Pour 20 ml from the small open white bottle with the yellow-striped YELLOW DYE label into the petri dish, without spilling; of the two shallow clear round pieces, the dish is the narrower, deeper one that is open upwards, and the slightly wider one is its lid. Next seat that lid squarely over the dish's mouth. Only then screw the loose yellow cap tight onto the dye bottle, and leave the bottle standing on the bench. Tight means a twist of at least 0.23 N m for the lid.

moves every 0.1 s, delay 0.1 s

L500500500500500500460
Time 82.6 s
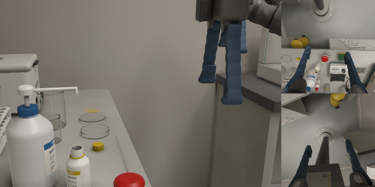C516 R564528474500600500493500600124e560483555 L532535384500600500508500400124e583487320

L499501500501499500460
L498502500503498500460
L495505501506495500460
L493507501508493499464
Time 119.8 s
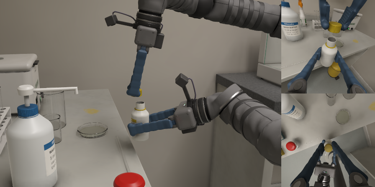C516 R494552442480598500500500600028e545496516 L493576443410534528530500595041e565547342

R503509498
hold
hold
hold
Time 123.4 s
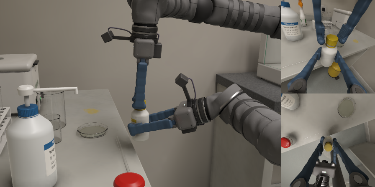C516 R496560441494600500498499600038e544499512 L493576443410534528530500595040e565547342

hold
R500500500500500499500
hold
R500500500500500500478
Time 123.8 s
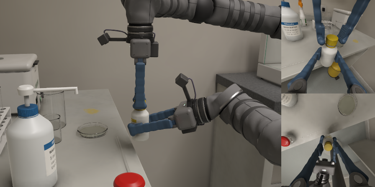C516 R497560441499600500498500600038e544499510 L493576443410534528530500595040e565547342

hold
hold
hold
hold
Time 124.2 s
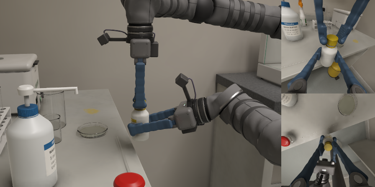C516 R497560441499600500498500600028e544499510 L493576443410533528530500596040e565547342

hold
hold
hold
R500501500500511500500
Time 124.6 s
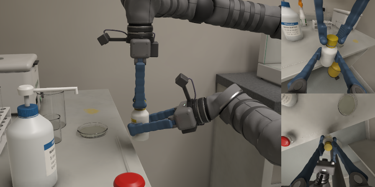C516 R497560441499600500498500600028e544499510 L493576443410534528530500595040e565547342

R500501500500530500500
R500502500500548500500
R500502500500557500500
R500502500500559500500
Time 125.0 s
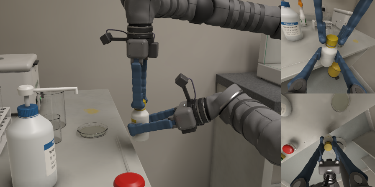C516 R497560442500600500527500596028e544500510 L493576443410534528530500595040e565547342

R500501500499559500500
R500501500499560500500
R500501500499560500500
R500501499500560500500
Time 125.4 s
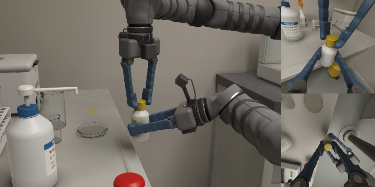C516 R497560442500600500584500555028e544502510 L493576443410534528530500595040e565547342

R500501499500560501500
R500501499500560501500
R500502500499560501500
R500502500499560501500
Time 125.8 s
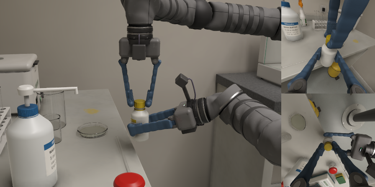C516 R497560442500600501599500485028e544505510 L493576443410533528530500595040e565547342

R499501500499560501500
R499501499500560501500
R499501499500559500500 L501499500
R499501500500559501500
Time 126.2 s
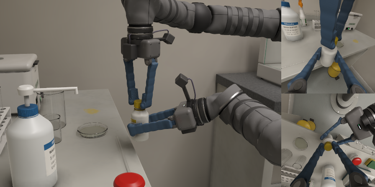C516 R497560442500600500564500423028e543508510 L493576443410534528530500595040e565547342

R499501500500560501500 L501499500
R499501500500560501500
R499502500500560501500
R499502500500555501500
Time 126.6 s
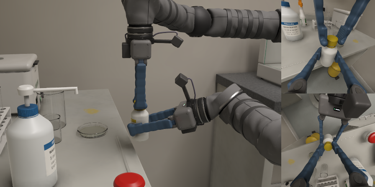C516 R497560441500600500497500400028e543511509 L493576443410534528530500595040e565547342

R499501500500549500500
R499501500500544500500
R499501500500542501500
R500501500500537501500
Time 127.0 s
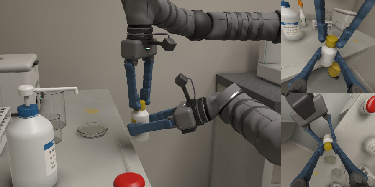C516 R497560441500600500439500421028e543514508 L493576443410534528530500595040e565547342

R500502500500530501500
R499502501499524500500
R499501501499522500500
R499501501500521500500
